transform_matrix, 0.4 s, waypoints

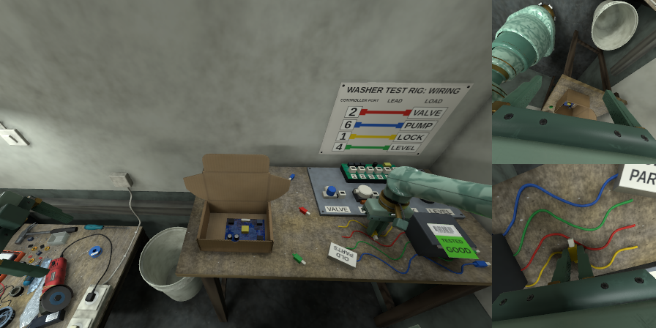R 355 -498 21, -12 5 -99, 33 94 1, 13. L 418 333 206, 0 -42 -91, 100 0 0, 110. Base. Head -13 42. Camera 129 -19 614, 72 -17 -67, -23 -97 0
right matrix: -0.937 0.328 -0.121 0.355 0.324 0.945 0.051 -0.498 0.131 0.009 -0.991 0.021; gripper: 0.013
left matrix: -0.005 1.000 0.001 0.418 0.909 0.005 -0.417 0.333 -0.417 -0.001 -0.909 0.206; gripper: 0.110
base: 0.000 0.000 0.000
head: -0.232 0.739

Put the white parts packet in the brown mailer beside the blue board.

right matrix: -0.936 0.330 -0.120 0.355 0.326 0.944 0.052 -0.495 0.130 0.010 -0.991 0.016; gripper: 0.034
left matrix: -0.005 1.000 0.001 0.418 0.909 0.005 -0.417 0.333 -0.417 -0.002 -0.909 0.206
head: -0.230 0.740
